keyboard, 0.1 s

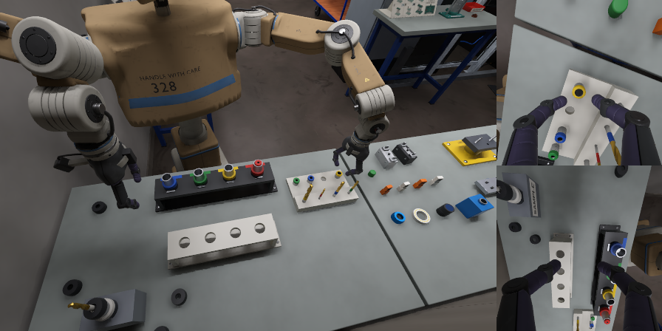R -249 447 253, 0 100 0, -21 0 98, 52, tips 0 -35 146, 0 34 146. L 368 665 481, 0 100 0, 56 0 -83, 35, tips 0 26 146, 0 -25 146. Base. Camera 738, 2 81 59, 100 -2 0

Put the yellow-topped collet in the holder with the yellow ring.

-
